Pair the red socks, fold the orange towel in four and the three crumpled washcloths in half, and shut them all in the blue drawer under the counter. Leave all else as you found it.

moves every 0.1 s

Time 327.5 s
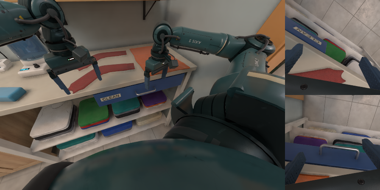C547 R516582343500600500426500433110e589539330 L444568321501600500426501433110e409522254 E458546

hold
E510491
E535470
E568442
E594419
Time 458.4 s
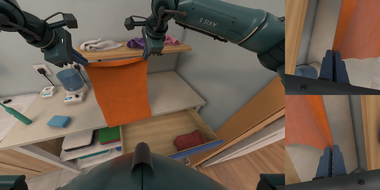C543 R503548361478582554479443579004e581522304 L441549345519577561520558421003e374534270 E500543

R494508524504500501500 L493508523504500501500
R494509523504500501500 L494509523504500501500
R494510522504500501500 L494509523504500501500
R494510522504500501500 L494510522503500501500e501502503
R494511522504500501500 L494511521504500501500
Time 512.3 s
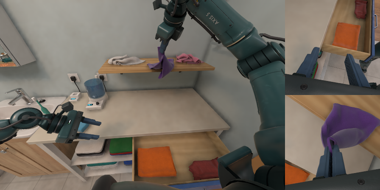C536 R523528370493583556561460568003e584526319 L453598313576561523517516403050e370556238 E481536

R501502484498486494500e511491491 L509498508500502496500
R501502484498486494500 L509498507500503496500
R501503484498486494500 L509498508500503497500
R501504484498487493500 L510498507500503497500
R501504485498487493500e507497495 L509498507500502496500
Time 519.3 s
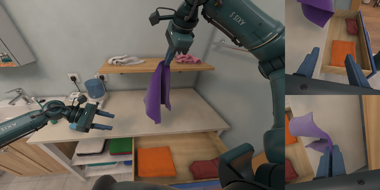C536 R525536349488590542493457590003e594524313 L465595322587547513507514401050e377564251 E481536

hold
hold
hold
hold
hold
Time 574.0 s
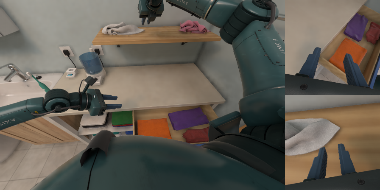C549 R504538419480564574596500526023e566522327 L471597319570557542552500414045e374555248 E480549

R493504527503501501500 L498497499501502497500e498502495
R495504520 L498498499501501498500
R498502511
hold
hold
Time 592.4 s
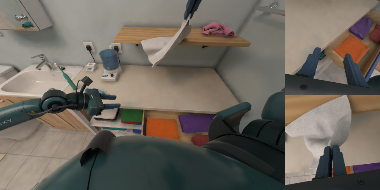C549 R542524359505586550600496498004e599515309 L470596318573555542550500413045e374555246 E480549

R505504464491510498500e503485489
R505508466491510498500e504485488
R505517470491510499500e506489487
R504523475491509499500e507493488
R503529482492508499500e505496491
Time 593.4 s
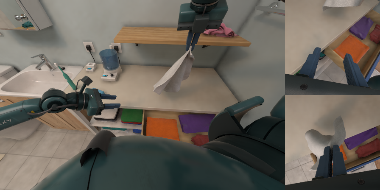C549 R545545341517595527596490475004e603511302 L470596318573555542550500413045e374555246 E480549

R500507500
hold
hold
hold
hold
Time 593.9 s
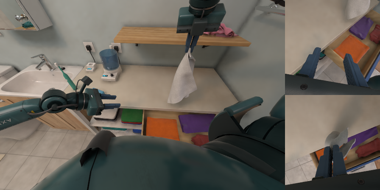C549 R545546342517595526596490475004e603511302 L470596318573555542550500413045e374555246 E480549

hold
hold
hold
hold
hold
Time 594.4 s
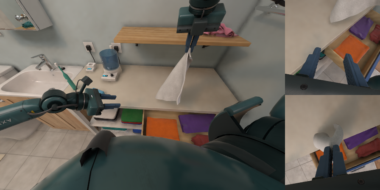C549 R545546342517595526596490475004e603511302 L470596318573555542550500413045e374555246 E480549

hold
hold
hold
hold
hold
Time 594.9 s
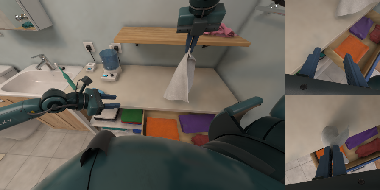C549 R545546342517595526596489475004e603511302 L470596318573555542550500413045e374555246 E480549

hold
hold
hold
hold
hold
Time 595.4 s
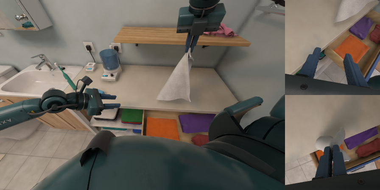C549 R545546342517595526596489475004e603511302 L470596318573555542550500413045e374555246 E480549

hold
R500500500500501500500
hold
hold
hold
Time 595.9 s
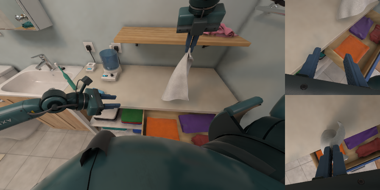C549 R545546342517595526596490475004e603511303 L470596318573555542550500413045e374555246 E480549

hold
hold
hold
hold
hold
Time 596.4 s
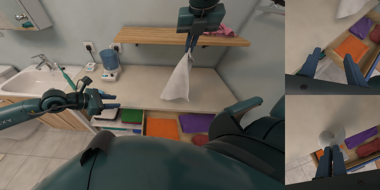C549 R545546342517595526596490475004e603511303 L470596318573555542550500413045e374555246 E480549

hold
hold
hold
hold
hold
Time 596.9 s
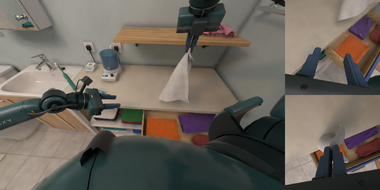C549 R545546342517595526596490475004e603511303 L470596318573555542550500413045e374555246 E480549

hold
hold
hold
hold
hold
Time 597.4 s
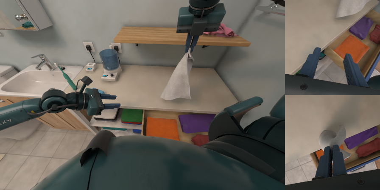C549 R545546342517595526596490475004e603511303 L470596318573555542550500413045e374555246 E480549

hold
hold
hold
hold
hold
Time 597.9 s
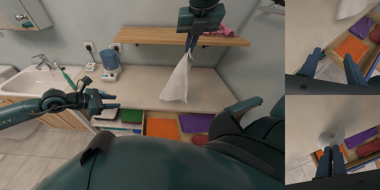C549 R545546342517595526596490475004e603511303 L470596318573555542550500413045e374555246 E480549

hold
hold
hold
hold
hold
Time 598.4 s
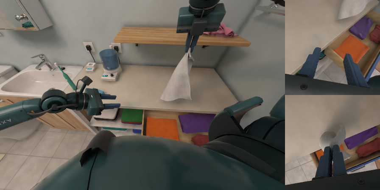C549 R545546342517595526596490475004e603511303 L470596318573555542550500413045e374555246 E480549

hold
hold
hold
hold
hold
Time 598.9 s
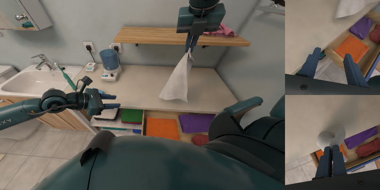C549 R545546342517595526596490475004e603511303 L470596318573555542550500413045e374555246 E480549

hold
hold
hold
hold
hold
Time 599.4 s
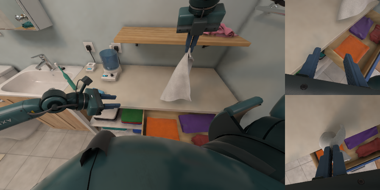C549 R545546342517595526596490475004e603511303 L470596318573555542550500413045e374555246 E480549

hold
hold
hold
hold
hold
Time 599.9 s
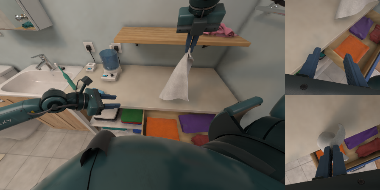C549 R545546342517595526596490475004e603511303 L470596318573555542550500413045e374555246 E480549

hold
hold
hold
hold
hold
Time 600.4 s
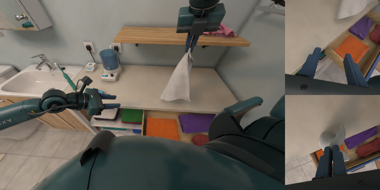C549 R545546342517595526596490475004e603511303 L470596318573555542550500413045e374555246 E480549

hold
hold
hold
hold
hold
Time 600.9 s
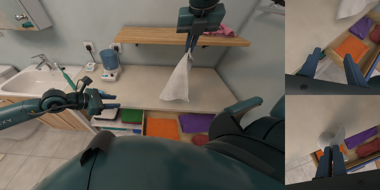C549 R545546342517595526596490475004e603511303 L470596318573555542550500413045e374555246 E480549

hold
hold
hold
hold
hold
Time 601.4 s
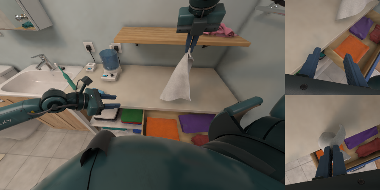C549 R545546342517595526596490475004e603511303 L470596318573555542550500413045e374555246 E480549

hold
hold
hold
hold
hold
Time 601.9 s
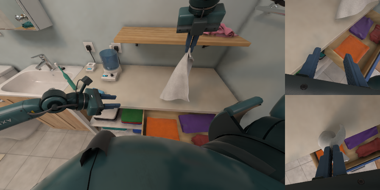C549 R545546342517595526596490475004e603511303 L470596318573555542550500413045e374555246 E480549

hold
hold
hold
hold
hold
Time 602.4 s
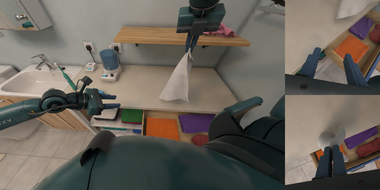C549 R545546342517595526596490475004e603511303 L470596318573555542550500413045e374555246 E480549

hold
hold
hold
hold
hold
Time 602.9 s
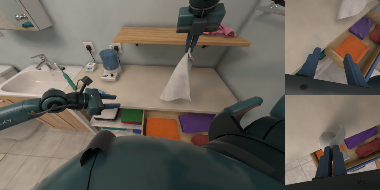C549 R545546342517595526596490475004e603511303 L470596318573555542550500413045e374555246 E480549

hold
hold
hold
hold
hold
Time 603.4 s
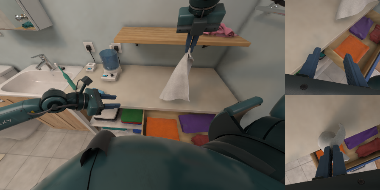C549 R545546342517595526596490475004e603511303 L470596318573555542550500413045e374555246 E480549

hold
hold
hold
R499500501500502500500 L504499500500499500500
R497500503500504500500 L508499500501498499500
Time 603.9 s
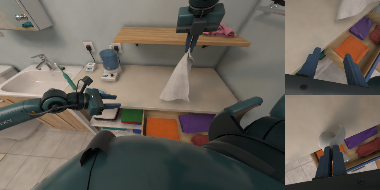C549 R544546342518595526596490473004e603511303 L471595318572554542551500414045e374555246 E480549

R495500505500506500500 L513498500502498498500
R493500506500508500500 L515497500501497498500
R492499506500509500500 L517496500501496498500
R492499506500509501500 L517497500502496498500
R493499506500509501500 L517497500502496498500
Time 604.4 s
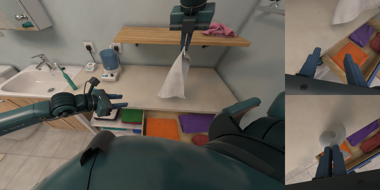C549 R541546345521595523591490460004e598508306 L479594318572550548555500417045e377559250 E480549

R493500506501509501500 L517497500502496498500
R493500506501509501500 L517497500502496498500
R492500506500509501500 L517497500502497498500
R492499506500508500500 L517496500501497498500
R492499506500508500500 L517496501501496498500
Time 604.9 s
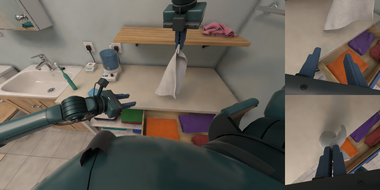C549 R537545348523595520584491446004e592506308 L488592318570547554560500420045e382568254 E480549

R493499506500509501500 L517496500502496498500
R493500506500509501500e489493503 L517497500502496498500e514516507
R493500506500509501500 L517497500502496498500
R492499506501509501500 L517496500502497498500
R492500506500509500500 L517497500501497498500
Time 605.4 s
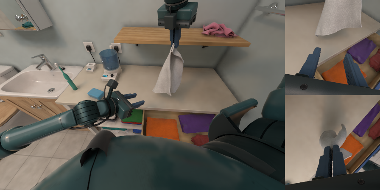C549 R533545351525596516574492433004e586503311 L497591318568543559565501424045e389578258 E480549

R493499506500509500500 L517497500501496498500
R493499506500509501500 L517497500502496498500
R493500506500508501500 L516497499502497498500
R493500505500507500500 L515497499501497498500
R494499504501506500500 L512498500501497498500
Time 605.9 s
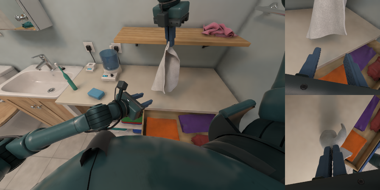C549 R529545354526596512564492423004e580502313 L506589318566539564570500429045e399586261 E480549

R495499503501505501500 L509498500
R497500502500504501500 L506499500501499499500
L504499500
R500500501 L501500500500499500500
hold
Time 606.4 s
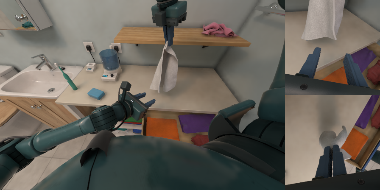C549 R528545355526596511560493421004e579502314 L508589318565538566571500430045e402589262 E480549

hold
hold
hold
hold
hold
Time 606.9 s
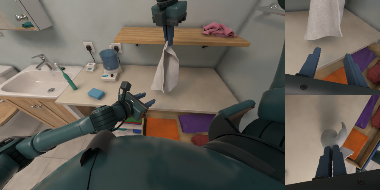C549 R528545355526596511561493421004e578502314 L508589318565538566571500430045e402589262 E480549

hold
hold
hold
hold
hold
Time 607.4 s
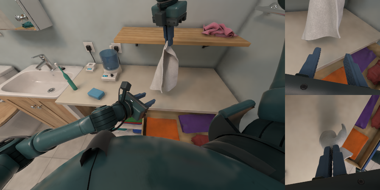C549 R528545355526596511561493421004e579502314 L508589318565538566571500430045e402589262 E480549

hold
hold
hold
hold
hold
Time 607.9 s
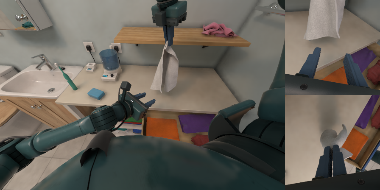C549 R528545355526596511561493421004e579502314 L508589318565538566571500430045e402589262 E480549

hold
hold
hold
hold
hold
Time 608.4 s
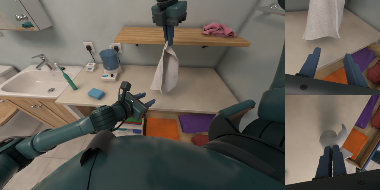C549 R528545355526596511561493421004e579502314 L508589318565538566571500430045e402589262 E480549

hold
hold
hold
hold
hold
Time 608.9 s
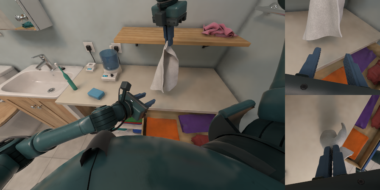C549 R528545355526596511561493421004e579502314 L508589318565538566571500430045e402589262 E480549

hold
hold
hold
hold
hold
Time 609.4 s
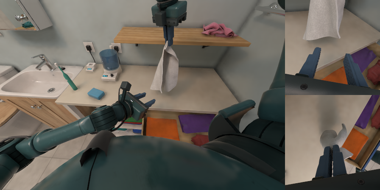C549 R528545355526596511561493421004e579502314 L508589318565538566571500430045e402589262 E480549

hold
hold
hold
hold
hold
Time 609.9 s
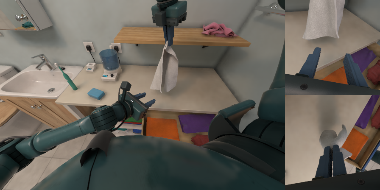C549 R528545355526596511561493421004e579502314 L508589318565538566571500430045e402589262 E480549

hold
hold
hold
hold
hold
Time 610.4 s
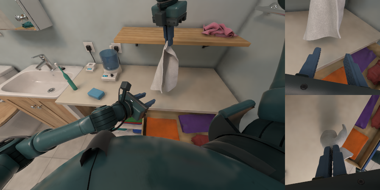C549 R528545355526596511561493421004e579502314 L508589318565538566571500430045e402589262 E480549

hold
hold
hold
hold
hold
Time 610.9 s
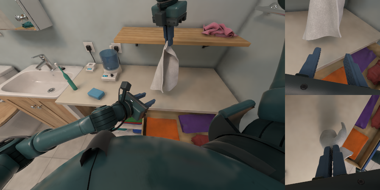C549 R528545355526596511561493421004e579502314 L508589318565538566571500430045e402589262 E480549

hold
hold
hold
hold
hold
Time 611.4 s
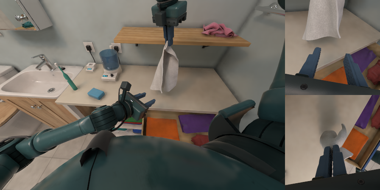C549 R528545355526596511561493421004e579502314 L508589318565538566571500430045e402589262 E480549

hold
hold
hold
hold
hold
